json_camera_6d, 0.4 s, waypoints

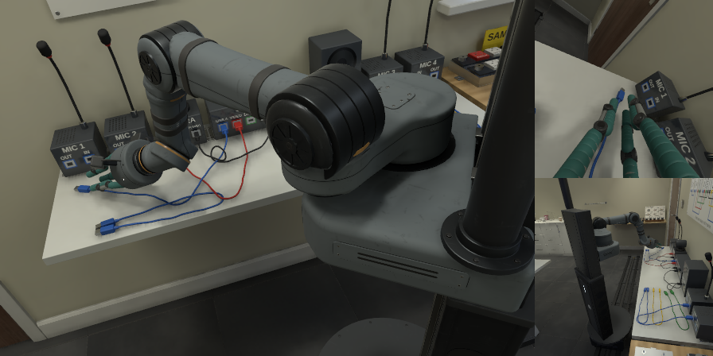R -415 5 991, -78 20 60, -51 -75 -41, 24. Base. Camera 1389, -11 -77 -63
{"arm": {"position": [-0.415, 0.005, 0.991], "rotation": [-0.369, 0.624, -0.689, -0.513, -0.755, -0.409], "gripper": 0.024}, "base": [0.000, 0.000, 0.000]}

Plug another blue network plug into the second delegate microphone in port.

{"arm": {"position": [-0.451, 0.011, 1.016], "rotation": [-0.226, 0.642, -0.733, -0.531, -0.712, -0.459], "gripper": 0.028}, "base": [0.000, 0.000, 0.000]}
